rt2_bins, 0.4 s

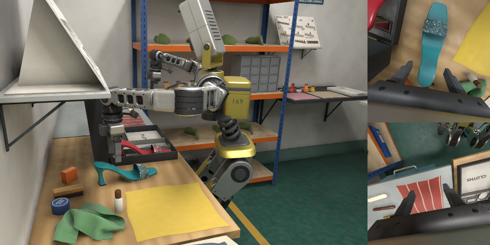R 336 -332 181, 9 3 -99, -30 95 1, 70. L 405 361 104, 0 0 -100, -46 89 1, 78. Base. Camera 172 1336 531, -1 -95 -30, -100 0 2

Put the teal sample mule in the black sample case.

0 128 128 128 128 128 128 93 127 128 101 127 127 130 99 128 128 128
